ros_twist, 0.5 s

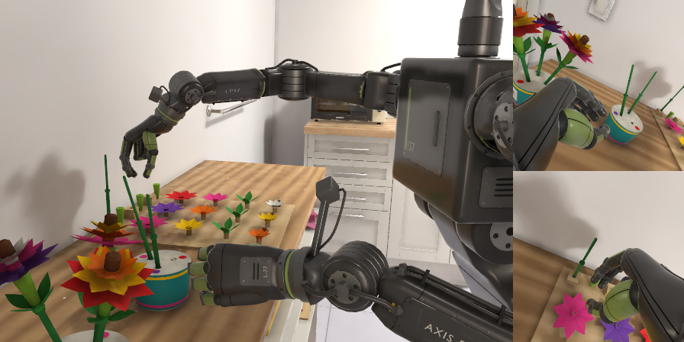R 632 -320 152, 5 20 -98, 92 -39 -3, 23, tips 15 28 124, 23 66 125, 6 66 125, -10 40 66, -22 39 60. L 448 140 130, 30 -87 -40, -95 -25 -16, 11, tips 15 -34 124, 21 -60 125, 4 -60 125, -12 -60 122, -28 -62 109. Base. Camera 442 786 419, -7 -97 -23, -100 7 1

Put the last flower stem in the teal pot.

right_twist: {linear: {x: 0.094, y: -0.031, z: -0.058}, angular: {x: 0.12, y: -0.11, z: -0.35}}
right_gripper: {position: 0.023}
right_thumb: {thumb_x: 0.000, thumb_y: 0.000, thumb_z: 0.000}
right_index: {index_x: 0.000, index_y: 0.000, index_z: 0.000}
right_middle: {middle_x: 0.000, middle_y: 0.000, middle_z: 0.000}
right_ring: {ring_x: 0.000, ring_y: 0.000, ring_z: 0.000}
right_little: {little_x: 0.000, little_y: 0.000, little_z: 0.000}
left_twist: {linear: {x: 0.000, y: 0.000, z: 0.000}, angular: {x: 0.00, y: 0.00, z: 0.00}}
left_gripper: {position: 0.011}
left_thumb: {thumb_x: 0.000, thumb_y: 0.000, thumb_z: 0.000}
left_index: {index_x: 0.000, index_y: 0.000, index_z: 0.000}
left_middle: {middle_x: 0.000, middle_y: 0.000, middle_z: 0.000}
left_ring: {ring_x: 0.000, ring_y: 0.000, ring_z: 0.000}
left_little: {little_x: 0.000, little_y: 0.000, little_z: 0.000}
cmd_vel: {linear: {x: 0.000, y: 0.000}, angular: {z: 0.000}}
